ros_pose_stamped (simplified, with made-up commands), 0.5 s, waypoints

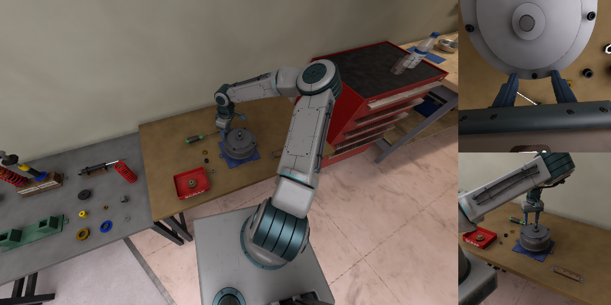R 574 24 114, -1 1 -100, -81 58 1, 50. Base. Head -12 55. Camera -6 135 796, 55 -12 -82, -22 -98 0
pose: {position: {x: 0.5743, y: 0.0240, z: 0.1143}, orientation: {x: 0.457, y: -0.890, z: -0.005, w: 0.001}}
gripper: {position: 0.0496}
base: {forward: 0.0000, left: 0.0000, turn_left: 0.000}
head: {pan: -0.217, tilt: 0.968}

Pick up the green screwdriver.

pose: {position: {x: 0.5765, y: 0.0282, z: 0.1263}, orientation: {x: 0.468, y: -0.883, z: -0.005, w: 0.001}}
gripper: {position: 0.0597}
head: {pan: -0.216, tilt: 0.968}
